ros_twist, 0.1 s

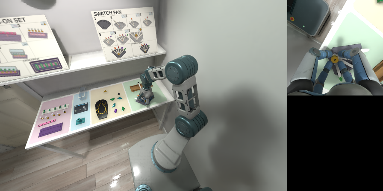R 488 -34 42, 0 0 -100, 99 -17 0, 31, tips 0 -25 157, 25 0 158, 0 25 157, -25 0 158. Base. Camera 13 140 727, 61 -19 -77, -30 -95 0

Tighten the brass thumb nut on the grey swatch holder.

twist: {linear: {x: -0.001, y: 0.003, z: 0.002}, angular: {x: 0.02, y: 0.04, z: 2.16}}
gripper: {position: 0.030}
thumb: {thumb_x: 0.000, thumb_y: 0.000, thumb_z: 0.000}
index: {index_x: 0.000, index_y: 0.000, index_z: 0.000}
middle: {middle_x: 0.000, middle_y: 0.000, middle_z: 0.000}
ring: {ring_x: 0.000, ring_y: 0.000, ring_z: 0.000}
cmd_vel: {linear: {x: 0.000, y: 0.000}, angular: {z: 0.00}}
